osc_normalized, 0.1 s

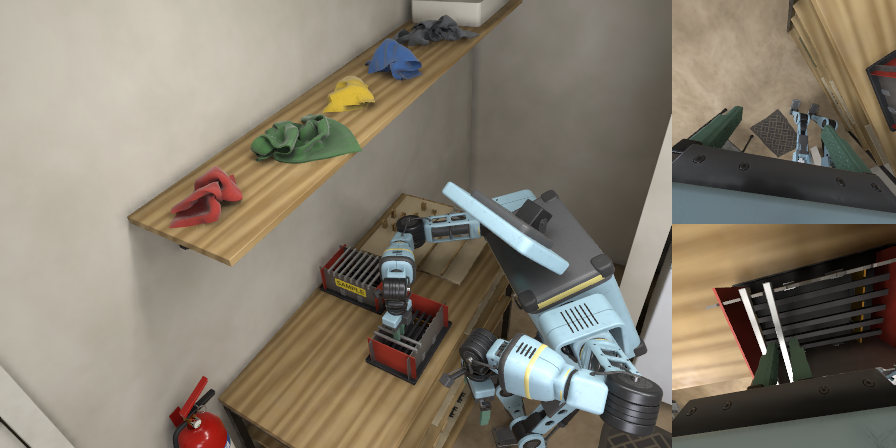R 496 -46 942, 0 1 -100, -65 -76 -1, 17. L 365 318 1085, 0 0 -100, 0 -100 0, 110. Base. Camera 643 1025 2275, 0 -79 -62, -98 11 -14

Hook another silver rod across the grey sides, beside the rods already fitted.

[-0.011, -0.023, 0.067, 0.000, 0.000, 0.000, 0.62, 0.000, 0.000, 0.000, 0.000, 0.000, 0.000, -1.00, 0.000, 0.000, 0.000]
